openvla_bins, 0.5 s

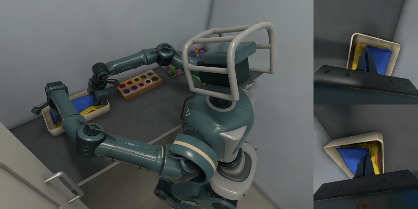R -307 -16 986, -33 59 73, 53 76 -38, 4. L -463 66 917, -33 59 74, -53 -76 37, 6. Base. Camera 781, -2 -67 -75

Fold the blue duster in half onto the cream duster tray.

132 138 131 119 133 124 3 131 138 130 118 132 124 17 128 128 128
